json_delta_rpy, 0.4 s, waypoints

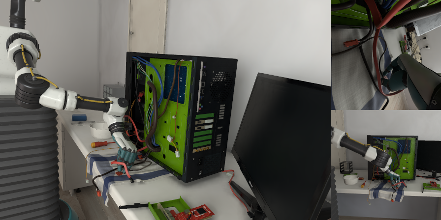R 321 -594 755, -34 -19 -92, 48 -88 0, 0, tips 15 37 124, 16 59 125, 6 42 71, -10 40 63, -22 39 57. Camera -17 -1414 1188, 52 83 -21, 85 -52 6

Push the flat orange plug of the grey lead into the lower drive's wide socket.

{"arm": {"position": {"x": 0.3, "y": -0.7, "z": 2.0}, "grip": 0.07, "thumb": {"thumb_x": -0.6, "thumb_y": -5.9, "thumb_z": 0.1}, "index": {"index_x": -0.8, "index_y": 1.5, "index_z": -0.1}, "middle": {"middle_x": 0.0, "middle_y": 0.7, "middle_z": 3.2}, "ring": {"ring_x": 0.0, "ring_y": -0.3, "ring_z": 3.7}, "little": {"little_x": 0.1, "little_y": 0.2, "little_z": 2.8}}}
